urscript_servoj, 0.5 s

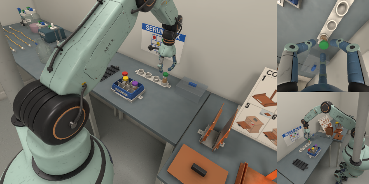R joints -14 43 73 -2 56 6, 576 154 120, -1 1 -100, 99 17 -1, 42, tips 0 -29 147, 25 15 147, -25 15 147. Torso joints 281. Base. Camera -40 -302 601, 51 55 -67, 75 -66 3
servoj([-0.2516, 0.7590, 1.2814, -0.0280, 0.9809, 0.0982])
rq_move(180)
set_thumb([0.000, -0.029, 0.147])
set_index([0.025, 0.015, 0.147])
set_middle([-0.025, 0.015, 0.147])
set_torso([0.281])
set_base([0.000, 0.000, 0.0000])

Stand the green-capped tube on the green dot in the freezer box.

servoj([-0.2333, 0.8342, 1.2403, -0.0376, 0.9425, 0.0835])
